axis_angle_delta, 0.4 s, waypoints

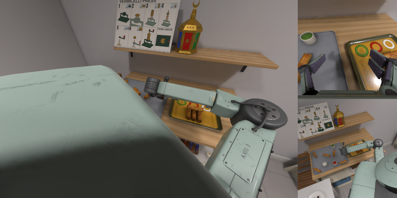R 586 433 92, 72 23 -66, 37 -92 8, 114. Base. Head 58 42. Camera 200 71 515, 39 63 -67, 85 -53 0

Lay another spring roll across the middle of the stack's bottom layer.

position: -8.2 14.2 -0.8; rotation: -0.01 0.01 -1.00 15.2
base: 0.0 0.0 0.0
